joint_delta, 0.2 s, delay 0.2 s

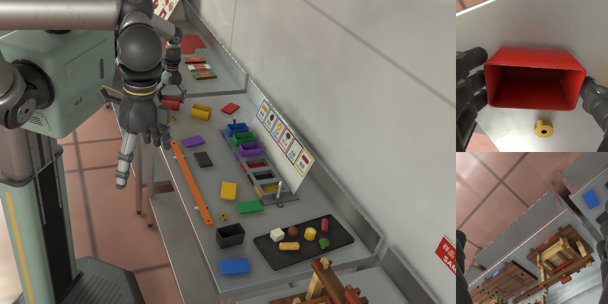R joints -15 147 35 101 -84 54 40, 455 -310 549, 0 0 -100, 0 100 0, 126, tips 0 -75 145, 23 74 147, 0 74 147, -23 74 147. L joints 91 121 -126 77 -55 7 -115, 52 746 49, 0 0 -100, 96 28 0, 84, tips 0 53 145, 23 -49 146, 0 -48 147, -23 -48 147. Torso joints 819. Base. Camera 797 -956 1101, -20 79 -58, 94 32 11

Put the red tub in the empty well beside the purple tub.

R500499500500500500500500 L477509540521479497511482t500488500i500509500m500509500r500509500 B500500500
